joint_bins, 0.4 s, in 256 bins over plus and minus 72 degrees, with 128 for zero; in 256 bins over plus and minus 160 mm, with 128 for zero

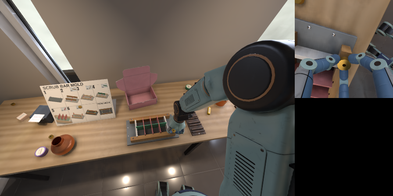R joints -14 25 126 -6 22 -165, 359 94 81, -1 -1 -100, -100 -7 1, 19, tips 0 -17 146, 15 9 146, -16 9 146. Torso joints 280. Base. Head 8 50. Camera 49 221 746, 64 9 -77, 14 -99 0

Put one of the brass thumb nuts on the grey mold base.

128 130 128 128 126 128 8 128 128 128 128 129 128 129 128 127 128 128 128 128 128 128
